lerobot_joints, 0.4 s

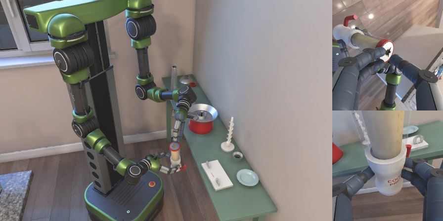R joints 6 -12 85 83 -92 1, 452 -42 815, 64 71 -28, 70 -69 -16, 39, tips 0 -28 145, 12 29 146, -12 28 146. L joints -12 -5 119 69 -69 121, 460 -44 982, 16 -63 -76, 21 -73 65, 7, tips 0 13 146, 12 -12 147, -12 -12 147. Torso joints 633. Base. Camera 936 -833 1806, -45 67 -58, 84 55 -1
{"right_j1.pos": 6.0, "right_j2.pos": -11.8, "right_j3.pos": 85.3, "right_j4.pos": 82.8, "right_j5.pos": -91.6, "right_j6.pos": 0.5, "right_grip.pos": 31, "right_thumb_x.pos": 0.0, "right_thumb_y.pos": -28.2, "right_thumb_z.pos": 144.6, "right_index_x.pos": 11.5, "right_index_y.pos": 28.8, "right_index_z.pos": 145.9, "right_middle_x.pos": -11.5, "right_middle_y.pos": 27.6, "right_middle_z.pos": 145.8, "left_j1.pos": -12.4, "left_j2.pos": -4.6, "left_j3.pos": 119.0, "left_j4.pos": 69.2, "left_j5.pos": -69.4, "left_j6.pos": 121.1, "left_grip.pos": 6, "left_thumb_x.pos": 0.0, "left_thumb_y.pos": 12.8, "left_thumb_z.pos": 145.6, "left_index_x.pos": 11.5, "left_index_y.pos": -11.7, "left_index_z.pos": 147.0, "left_middle_x.pos": -11.5, "left_middle_y.pos": -11.9, "left_middle_z.pos": 147.1, "t1.pos": 632.7, "forward.pos": 0.0, "left.pos": 0.0, "turn_left.pos": 0.0}

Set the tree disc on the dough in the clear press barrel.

{"right_j1.pos": 6.0, "right_j2.pos": -11.9, "right_j3.pos": 85.5, "right_j4.pos": 82.8, "right_j5.pos": -91.6, "right_j6.pos": 0.5, "right_grip.pos": 19, "right_thumb_x.pos": 0.0, "right_thumb_y.pos": 3.8, "right_thumb_z.pos": 131.6, "right_index_x.pos": 11.5, "right_index_y.pos": 2.4, "right_index_z.pos": 137.6, "right_middle_x.pos": -11.5, "right_middle_y.pos": 1.6, "right_middle_z.pos": 136.8, "left_j1.pos": -12.5, "left_j2.pos": -4.4, "left_j3.pos": 119.7, "left_j4.pos": 68.8, "left_j5.pos": -69.6, "left_j6.pos": 122.0, "left_grip.pos": 6, "left_thumb_x.pos": 0.0, "left_thumb_y.pos": 12.0, "left_thumb_z.pos": 145.5, "left_index_x.pos": 11.5, "left_index_y.pos": -11.6, "left_index_z.pos": 146.9, "left_middle_x.pos": -11.5, "left_middle_y.pos": -11.3, "left_middle_z.pos": 147.1, "t1.pos": 632.8, "forward.pos": -0.2, "left.pos": 0.1, "turn_left.pos": 0.0}
